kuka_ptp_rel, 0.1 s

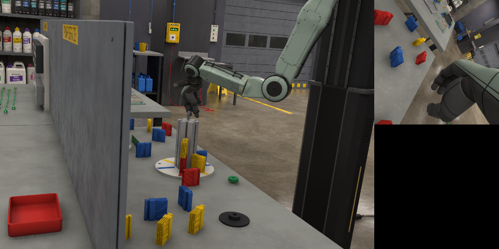R joints 60 13 92 -39 -89 36, 218 -504 158, -33 10 -94, -29 -96 1, 33, tips 20 30 148, 31 82 150, 8 83 150, -14 48 79. Torso joints 785. Base. Camera 1308 874 510, -59 -77 -23, -80 59 7

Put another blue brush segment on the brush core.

GRIP(33.3)
SET_base({forward 20.2, left 0.4, turn_left 2.80})
